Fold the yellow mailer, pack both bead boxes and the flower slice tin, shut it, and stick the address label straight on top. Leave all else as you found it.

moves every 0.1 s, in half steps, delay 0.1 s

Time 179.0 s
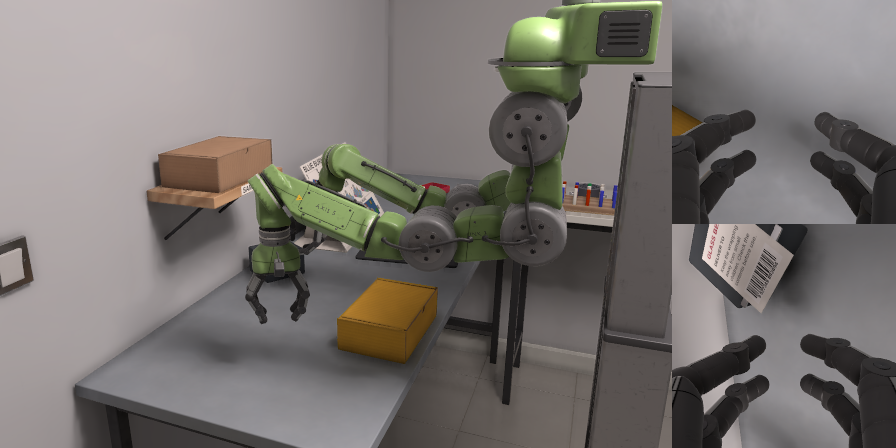C518 R472631611454587517581549469026t518479647i518521647m482521647r482479647e573601585 L468635523500600500401500485045t518531647i518470646m482469646r482531647e540588498

hold
L496502504
hold
hold
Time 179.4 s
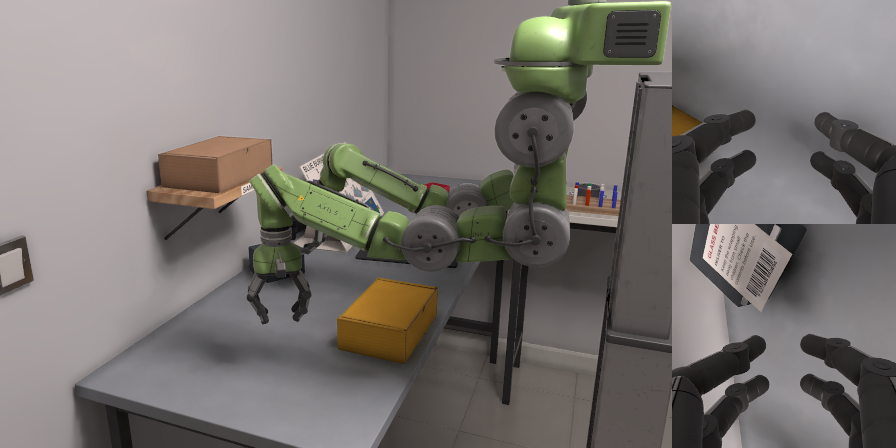C518 R471631611454587517581549469026t518479647i518521647m482521647r482479647e572601585 L468636524500600500401500485045t518531647i518470646m482469646r482531647e539588498

hold
R510498502507518510500
R511502508514534520500
R512506510518540522500
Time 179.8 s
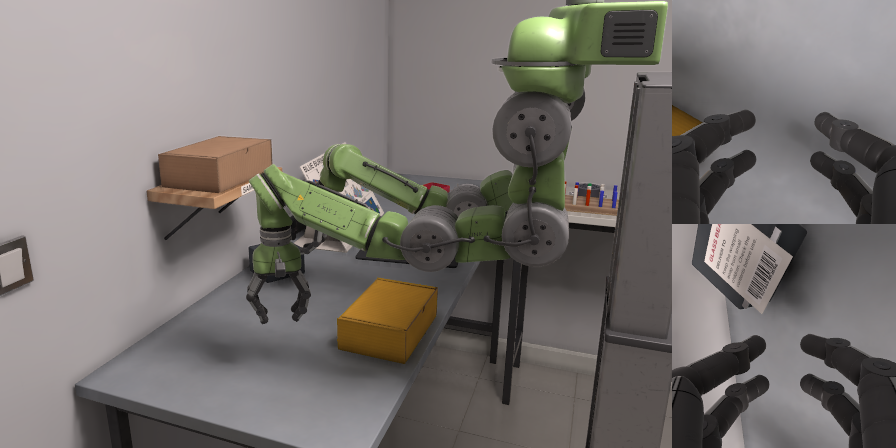C518 R472631612452584524576554464026t518479647i518521647m482521647r482479647e576604583 L468635524500600500401500485045t518531647i518470646m482469646r482531647e539588498

R509506509518542522500
R509504509516542523500
R511506508518542522500
R509506509518542522500
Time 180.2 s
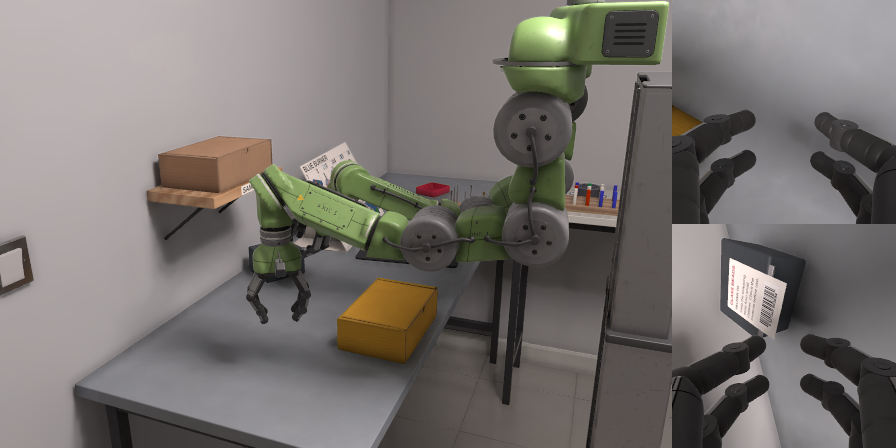C518 R474632615450571549553570452026t518479647i518521647m482521647r482479647e580608578 L468636524500600500401500485045t518531647i518470646m482469646r482531647e539588498

R509504509517538521500
R507502505511524513500
hold
hold
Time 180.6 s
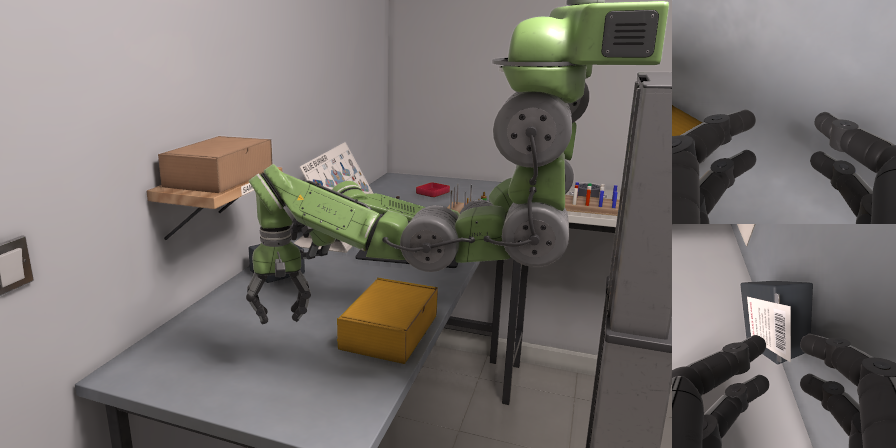C518 R475633617455560566532580449026t518479647i518521647m482521647r482479647e580609576 L468635524500600500401500485045t518531647i518470646m482469646r482531647e539588498

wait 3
R503498501
hold
R501498502
hold
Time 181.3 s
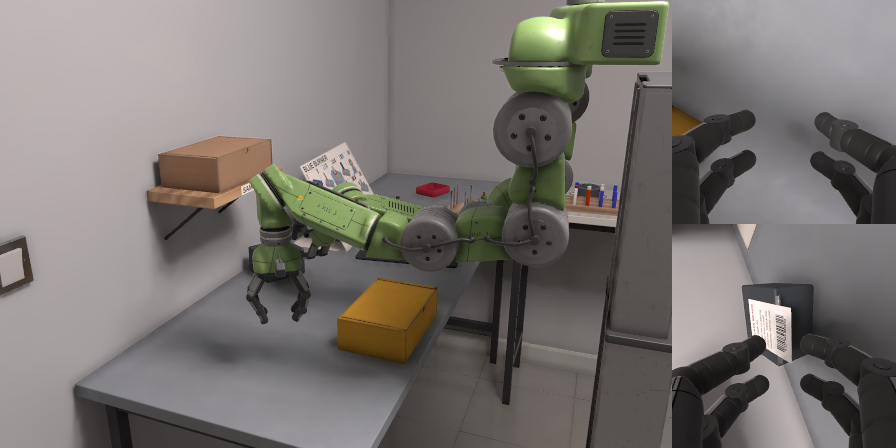C518 R475633617455560566533580449026t518479647i518521647m482521647r482479647e579609576 L468635524500600500401500485045t518531647i518470646m482469646r482531647e539588498

hold
R495522509511500508500
R487546520523500515500
R483556524527500518500
